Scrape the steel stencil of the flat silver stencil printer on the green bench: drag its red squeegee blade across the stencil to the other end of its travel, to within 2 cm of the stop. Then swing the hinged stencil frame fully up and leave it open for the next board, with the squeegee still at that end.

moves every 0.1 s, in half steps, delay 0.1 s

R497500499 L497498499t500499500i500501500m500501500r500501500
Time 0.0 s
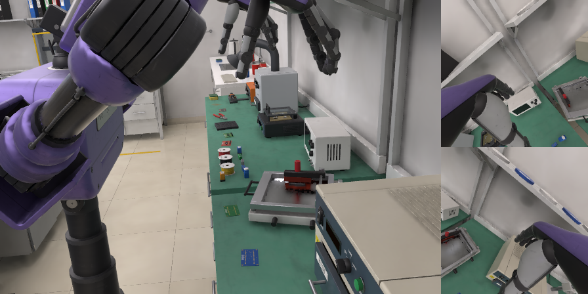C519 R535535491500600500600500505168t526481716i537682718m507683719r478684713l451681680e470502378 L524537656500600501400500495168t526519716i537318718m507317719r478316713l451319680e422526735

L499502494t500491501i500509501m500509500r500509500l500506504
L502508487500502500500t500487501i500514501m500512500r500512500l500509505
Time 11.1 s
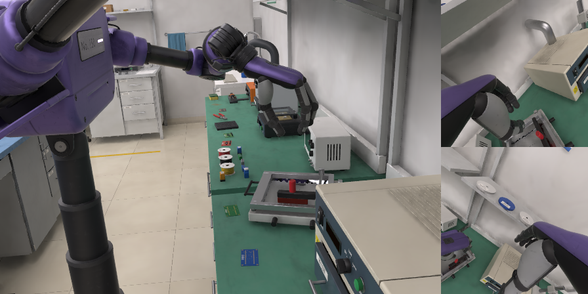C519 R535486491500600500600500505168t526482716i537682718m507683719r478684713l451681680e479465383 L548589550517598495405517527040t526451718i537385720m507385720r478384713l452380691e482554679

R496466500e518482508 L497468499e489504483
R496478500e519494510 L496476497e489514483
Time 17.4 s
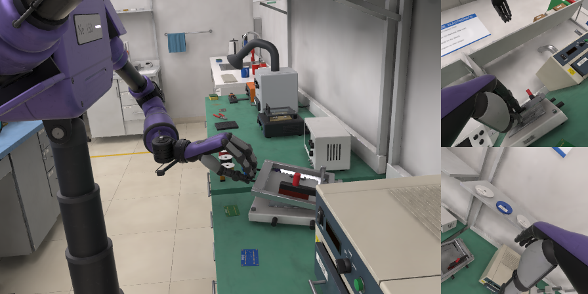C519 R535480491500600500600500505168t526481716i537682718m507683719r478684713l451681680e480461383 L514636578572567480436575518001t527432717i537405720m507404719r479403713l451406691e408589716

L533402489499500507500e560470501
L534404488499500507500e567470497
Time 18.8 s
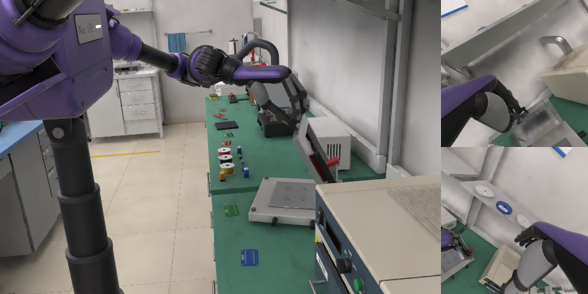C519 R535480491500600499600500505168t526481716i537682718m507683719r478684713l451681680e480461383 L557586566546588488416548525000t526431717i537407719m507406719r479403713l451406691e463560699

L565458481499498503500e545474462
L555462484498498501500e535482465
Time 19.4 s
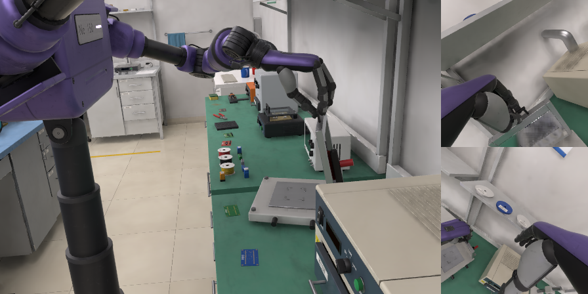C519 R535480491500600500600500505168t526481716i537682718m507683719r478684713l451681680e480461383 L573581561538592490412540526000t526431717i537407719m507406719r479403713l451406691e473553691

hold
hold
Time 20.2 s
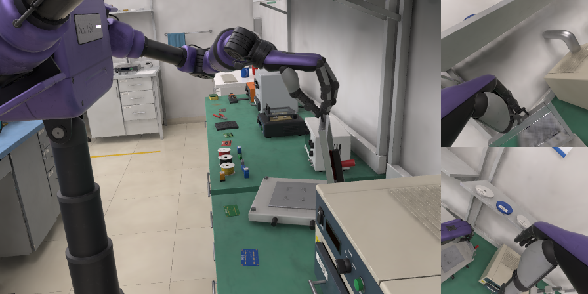C519 R535480491500600500600500505168t526481716i537682718m507683719r478684713l451681680e480461383 L574580561540591488413542525004t526436718i537406719m507405719r479403713l451406691e472553691

L494494501t501501499i500496500m500496500r500495500l500495500
L492492502t501509499i500488499m500487500r500488500l498484500
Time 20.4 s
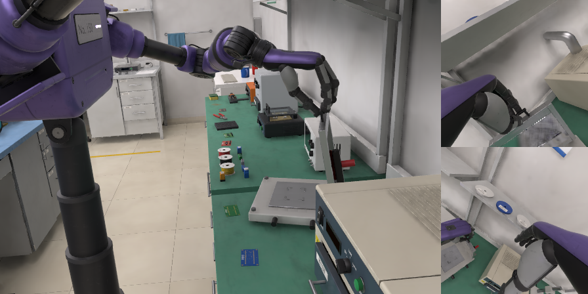C519 R535480491500600500600500505168t526481716i537682718m507683719r478684713l451681680e480461383 L574579561541591488413542525008t526437718i538404719m507403719r478401713l452403691e472553691

L489484504t500521500i499477500m500483500r500482500l500483500
L474468507t500525500i499479500m500483500l499478500
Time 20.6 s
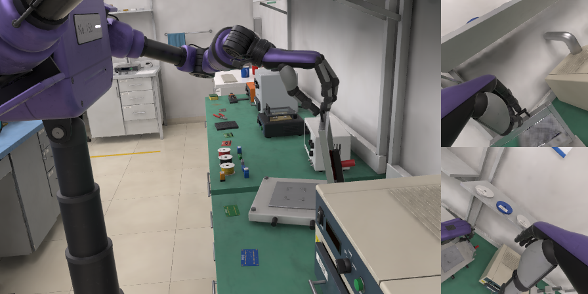C519 R535480491500600500600500505168t526481716i537682718m507683719r478684713l451681680e480461383 L573578561541591488413542524021t527443717i537396719m507395719r478393713l450393691e472553692

L456452511t500515501i500484501m500484501r500485500l501484500e502476512
L436446517t500505500l501487500
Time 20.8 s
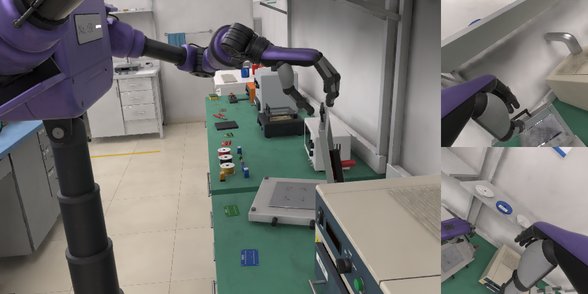C519 R535480491500600500600500505168t526481716i537682718m507683719r478684713l451681680e480461383 L571574562541591488413543524052t526460717i536380719m507383719r478382713l451380692e472551694

L422452520
L414466522t500499500i500499500
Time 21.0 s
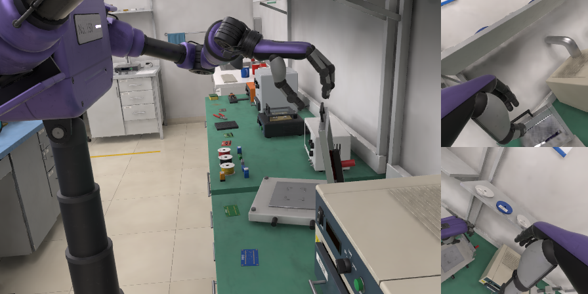C519 R535480491500600500600500505168t526481716i537682718m507683719r478684713l451681680e480461383 L563568564542590488413543524060t526462718i537376720m507376720r478375713l452372691e470549697

L411478521e485488527
L411490524e483486527
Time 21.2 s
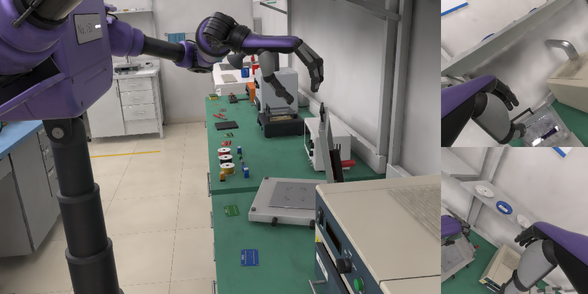C519 R535480491500600500600500505168t526481716i537682718m507683719r478684713l451681680e480461383 L554565567542590487413544524060t526462718i537375720m507375720r478374713l452371691e468548700

L411494524
L422502520
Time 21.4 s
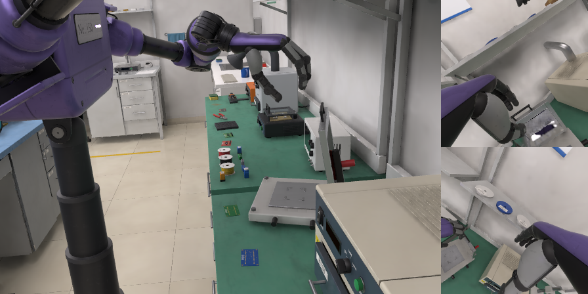C519 R535480491500600500600500505168t526481716i537682718m507683719r478684713l451681680e480462383 L545564569543590487414544523060t526461718i537375720m507375720r478374713l452371691e465548704

L438504516
L459506509
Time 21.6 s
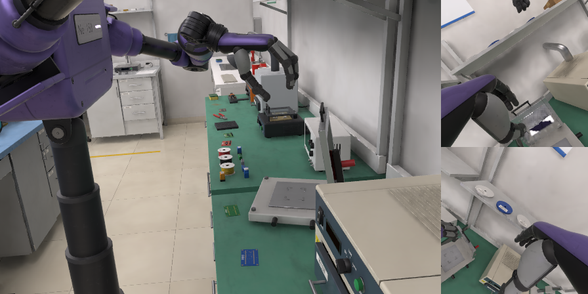C519 R535480491500600500600500505168t526481716i537682718m507683719r478684713l451681680e480461383 L537563571543589487414545523060t526461718i537375720m507375720r478374713l452371691e463548706

L475504505
L488502502
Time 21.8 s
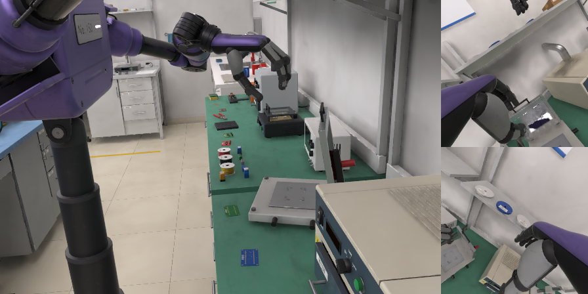C519 R535480491500600500600500505168t526481716i537682718m507683719r478684713l451681680e480461383 L534564572542590488413544524060t526461718i537375720m507375720r478374713l452371691e462548707

hold
hold
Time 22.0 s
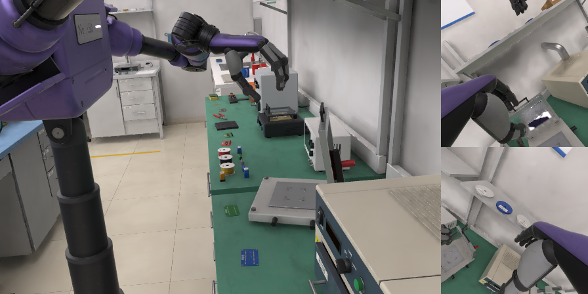C519 R535480491500600500600500505168t526481716i537682718m507683719r478684713l451681680e480461383 L533564573542590488413543524060t526461718i537375720m507375720r478374713l452371691e462548707

hold
hold
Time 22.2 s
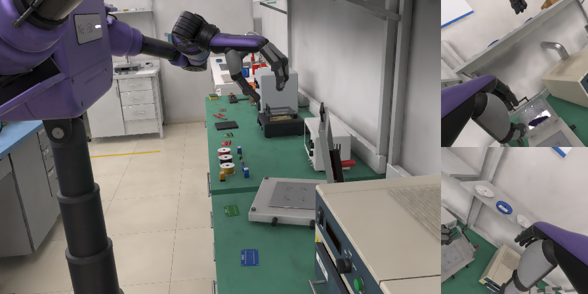C519 R535480491500600500600500505168t526481716i537682718m507683719r478684713l451681680e480461383 L533564573541591488413542524060t526461718i537375720m507375720r478374713l452371691e463548706

hold
hold
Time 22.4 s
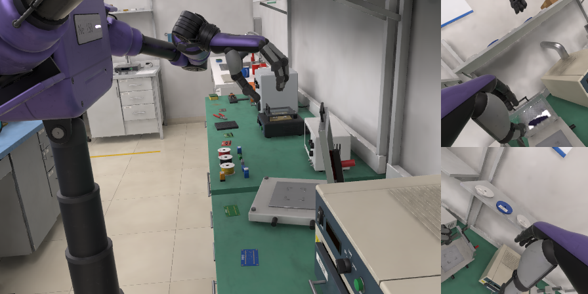C519 R535480491500600500600500505168t526481716i537682718m507683719r478684713l451681680e480461383 L533564573540591489413542524060t526461718i537375720m507375720r478374713l452371691e463548706

hold
hold
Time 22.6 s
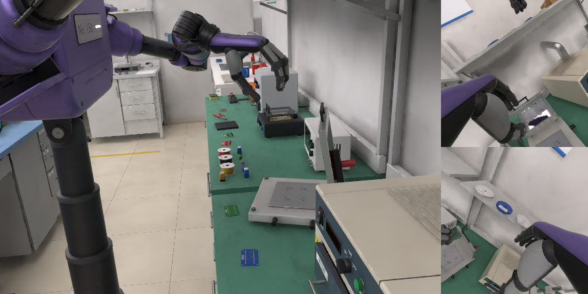C519 R535480491500600500600500505168t526481716i537682718m507683719r478684713l451681680e480461383 L533564573540591489413542524060t526461718i537375720m507375720r478374713l452371691e463547706

L496498497
hold
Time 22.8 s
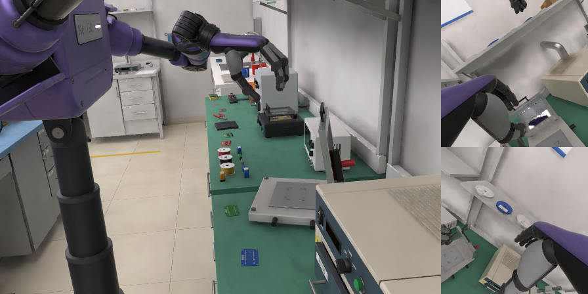C519 R535480491500600500600500505168t526481716i537682718m507683719r478684713l451681680e480461383 L533564573540591489413542524060t526461718i537375720m507375720r478374713l452371691e463548706

hold
hold
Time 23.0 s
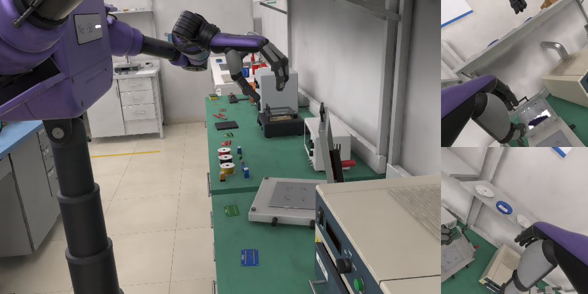C519 R535480491500600500600500505168t526481716i537682718m507683719r478684713l451681680e480461383 L533564573540591489413542524060t526461718i537375720m507375720r478374713l452371691e463548706

done
